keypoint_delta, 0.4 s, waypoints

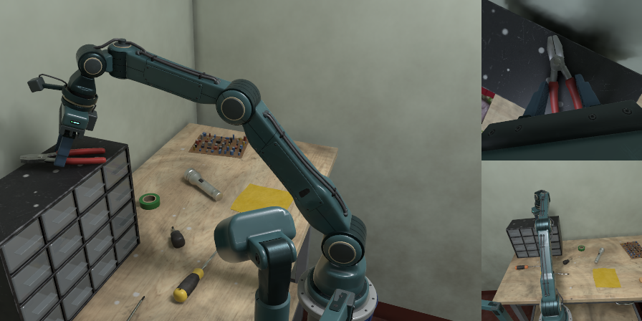R -383 476 874, -41 91 -9, -31 -4 95, 48. Camera 804, 0 49 87, 100 -1 0

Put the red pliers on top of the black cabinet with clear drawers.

R500505500497500509503500490
